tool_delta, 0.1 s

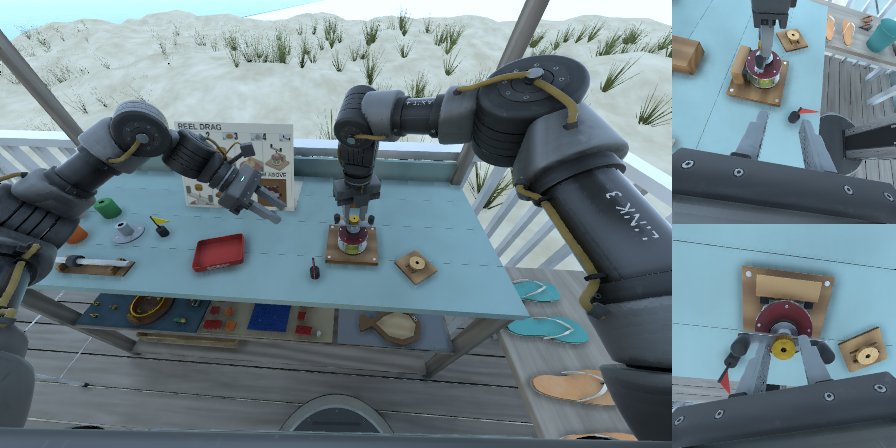R 51 438 450, 0 100 0, 96 0 27, 36. L -142 369 400, 71 70 -4, -6 0 -100, 39. Base. Camera 576, 0 72 70, 100 0 0

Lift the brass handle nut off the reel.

R500501500500500507500 L500500500 B500500500
